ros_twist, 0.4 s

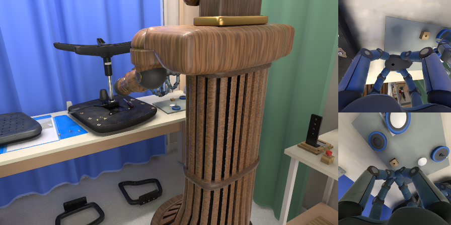R 739 -387 125, 1 3 -100, -6 100 3, 4, tips 0 -12 174, 12 0 174, 0 11 173, -12 0 174. L 686 -237 119, -5 -19 -98, 70 -71 11, 50, tips 0 36 176, 34 1 176, 0 -34 176, -34 0 176. Base. Camera -733 774 648, 74 -56 -37, -61 -79 -2

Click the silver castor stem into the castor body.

right_twist: {linear: {x: -0.006, y: -0.003, z: 0.085}, angular: {x: 0.53, y: -0.09, z: -0.12}}
right_gripper: {position: 0.000}
right_thumb: {thumb_x: 0.000, thumb_y: 0.000, thumb_z: 0.000}
right_index: {index_x: 0.000, index_y: 0.000, index_z: 0.000}
right_middle: {middle_x: 0.000, middle_y: 0.000, middle_z: 0.000}
right_ring: {ring_x: 0.000, ring_y: 0.000, ring_z: 0.000}
left_twist: {linear: {x: 0.037, y: -0.046, z: 0.001}, angular: {x: -0.48, y: 0.16, z: 0.18}}
left_gripper: {position: 0.036}
left_thumb: {thumb_x: 0.000, thumb_y: 0.000, thumb_z: 0.000}
left_index: {index_x: 0.000, index_y: 0.000, index_z: 0.000}
left_middle: {middle_x: 0.000, middle_y: 0.000, middle_z: 0.000}
left_ring: {ring_x: 0.000, ring_y: 0.000, ring_z: 0.000}
cmd_vel: {linear: {x: 0.000, y: 0.000}, angular: {z: 0.000}}
